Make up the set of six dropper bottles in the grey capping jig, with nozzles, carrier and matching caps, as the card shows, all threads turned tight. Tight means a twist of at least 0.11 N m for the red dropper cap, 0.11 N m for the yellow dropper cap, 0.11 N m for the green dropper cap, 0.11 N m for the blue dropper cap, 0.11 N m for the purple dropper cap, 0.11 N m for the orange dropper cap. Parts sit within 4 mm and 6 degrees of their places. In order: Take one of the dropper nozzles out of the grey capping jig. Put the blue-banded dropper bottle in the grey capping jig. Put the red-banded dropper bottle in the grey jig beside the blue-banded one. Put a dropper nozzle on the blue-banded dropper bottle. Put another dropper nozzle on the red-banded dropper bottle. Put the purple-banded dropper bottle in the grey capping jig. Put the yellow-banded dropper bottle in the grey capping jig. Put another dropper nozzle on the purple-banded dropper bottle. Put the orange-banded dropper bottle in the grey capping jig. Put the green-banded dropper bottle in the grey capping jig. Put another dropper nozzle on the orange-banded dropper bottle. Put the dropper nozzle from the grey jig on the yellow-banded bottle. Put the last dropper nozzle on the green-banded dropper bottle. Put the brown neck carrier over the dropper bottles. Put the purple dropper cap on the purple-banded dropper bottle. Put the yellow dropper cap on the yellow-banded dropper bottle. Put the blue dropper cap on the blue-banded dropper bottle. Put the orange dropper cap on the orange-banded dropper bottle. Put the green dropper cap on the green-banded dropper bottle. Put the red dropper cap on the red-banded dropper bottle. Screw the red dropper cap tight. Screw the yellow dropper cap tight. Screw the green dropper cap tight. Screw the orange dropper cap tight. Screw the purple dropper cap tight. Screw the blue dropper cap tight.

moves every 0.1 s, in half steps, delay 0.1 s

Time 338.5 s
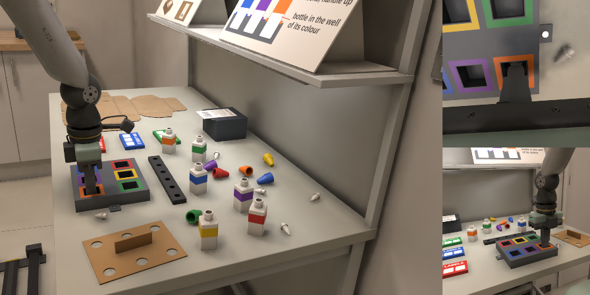C523 R435607437500600500539500408000e400473401

R504480502
R510480502
R515490505
R517498506
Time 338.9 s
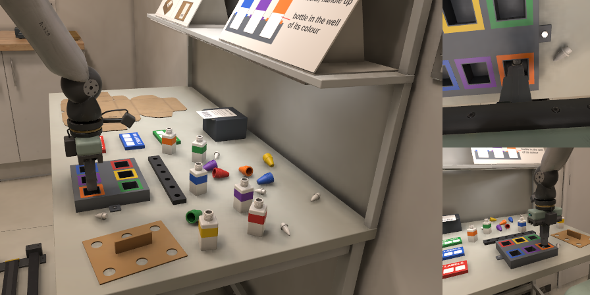C523 R435604437500600500539500408000e398472399

R511500503
hold
hold
hold
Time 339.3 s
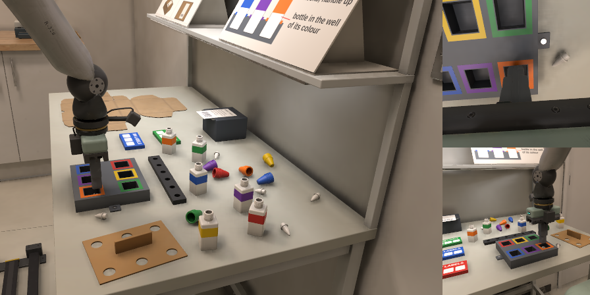C523 R438604438500600500539500408000e399472399

hold
R494502500500500500510
R487504495
R483508494
R482512492
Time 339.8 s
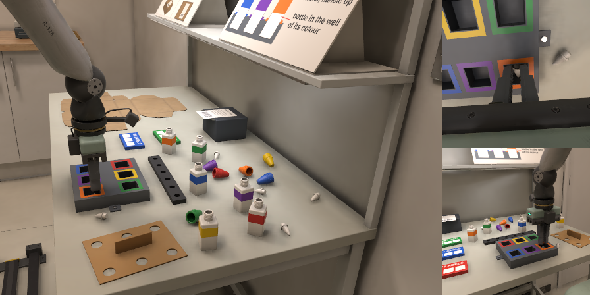C523 R436604437500600500539500408010e399472399

R487512495
R493510498
hold
R499502499500500500503
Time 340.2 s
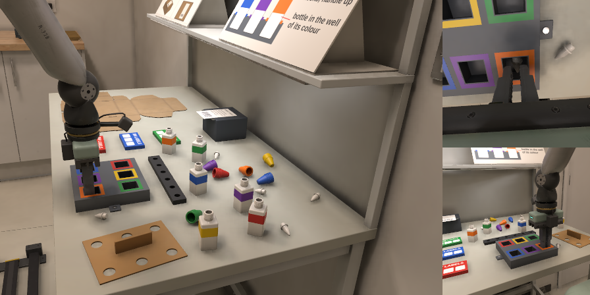C523 R433607436500600500539500408010e399472400

hold
R500500500
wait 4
R500504500
R500508500
R500516500
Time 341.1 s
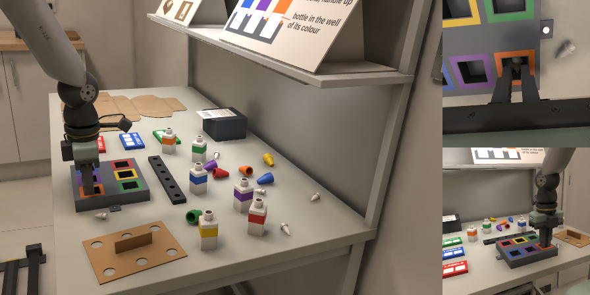C523 R433607436500600500539500408012e399472400

R500522500
R500520500
R499522499
hold
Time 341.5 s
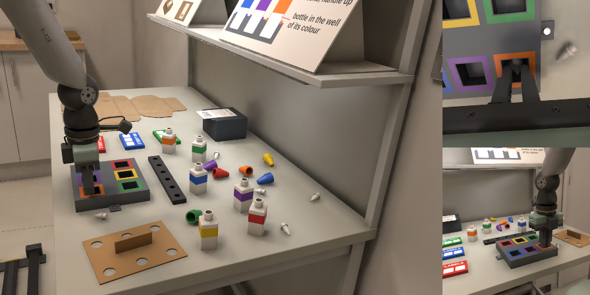C523 R434608436501600500539500408012e400473401

hold
R499518499
R499514499
R497506500
R497498500
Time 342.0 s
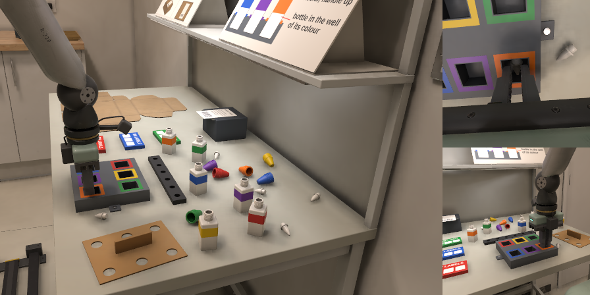C523 R434608436501600500539500408012e400473401

R497494500
R499490499
hold
R500494500
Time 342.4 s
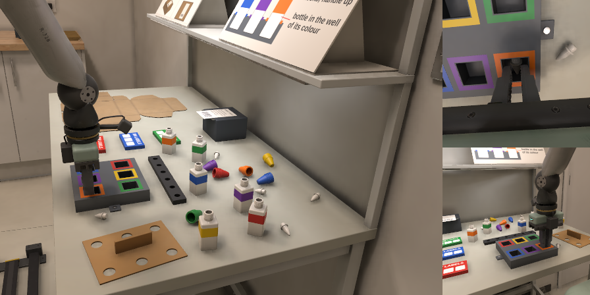C523 R433608436501600500539500408012e399473400

hold
hold
R500496500500500500494
R500496500500500500494
R500496500500500500495
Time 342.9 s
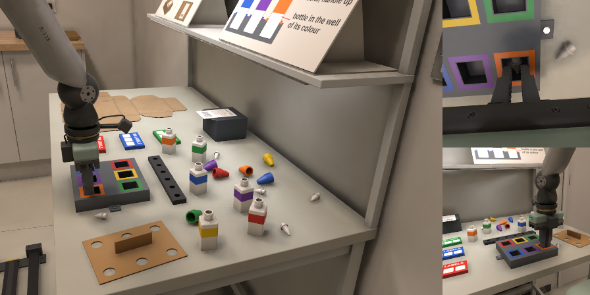C523 R433607436500600500539500408012e399473400

R500500500500500500495
R501502499
R502506496
R502508496
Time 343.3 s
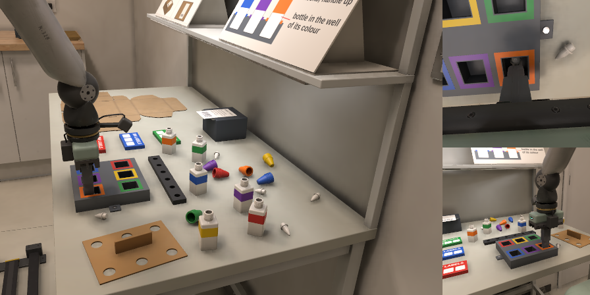C523 R433607436500600500539500408000e399472400

R500508497
R500506500
R498504504
R498498504
